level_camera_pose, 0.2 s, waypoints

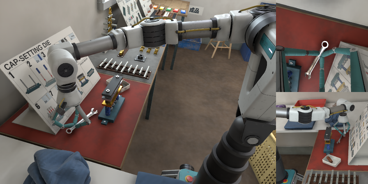R -196 604 524, 3 100 -1, -85 3 52, 3, tips 0 -15 167, 4 2 166, -4 2 166. Base. Camera 597, 6 60 80, 100 -9 0
R451651381503600499415503552003t500500500i500500500m500500500 B500500500

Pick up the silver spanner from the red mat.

R450651373505600497414506550002t500511493i488493493m512493493
